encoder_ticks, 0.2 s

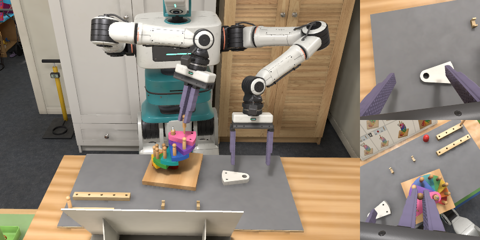R joints 117 4 -97 92 -78 98 -50, 430 -9 1058, 24 -25 -94, -71 -71 1, 12. L joints 112 49 -124 119 -105 59 67, 475 212 900, 33 -4 -94, -12 -99 0, 108. Torso joints 360. Base. Camera 1426 -102 1681, -84 7 -53, 9 100 -1
3378,2091,942,3100,1158,3161,1480,12,3320,2610,635,3406,851,2721,2807,108,360,0,0,2048

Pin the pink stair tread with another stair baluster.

3365,2062,938,3084,1149,3148,1493,0,3320,2610,635,3406,851,2721,2807,108,360,0,0,2048
